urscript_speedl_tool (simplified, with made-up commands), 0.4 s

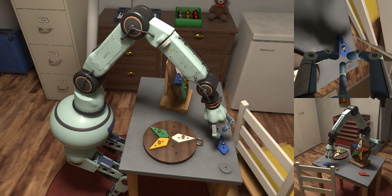R 315 751 670, 34 93 -13, 52 -30 -80, 22, tips 0 -19 132, 16 9 133, -17 9 133. Base. Camera 828, 0 64 77, 100 0 0

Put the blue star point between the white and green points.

speedl(in_tool([0.004, 0.015, 0.065, 0.40, -0.28, 0.00]), a=5)
rq_move(215)
set_thumb([0.000, 0.000, 0.000])
set_index([0.000, 0.000, 0.000])
set_middle([0.000, 0.000, 0.000])
set_base([0.000, 0.000, 0.000])
